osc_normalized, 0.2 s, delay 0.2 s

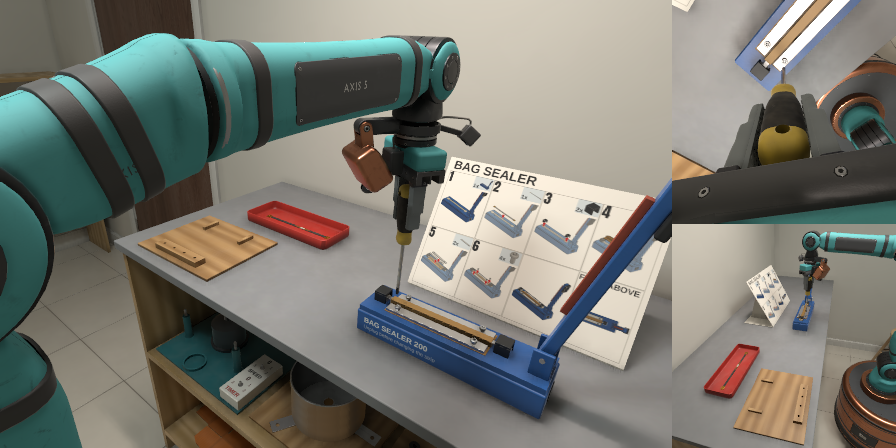R 571 -173 249, 0 1 -100, -76 -65 0, 33. Base. Camera -42 -281 518, 85 32 -42, 36 -93 2

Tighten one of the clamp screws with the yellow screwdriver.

[0.002, 0.006, -0.001, 0.000, 0.000, 0.000, 0.58, 0.000, 0.000, 0.000]
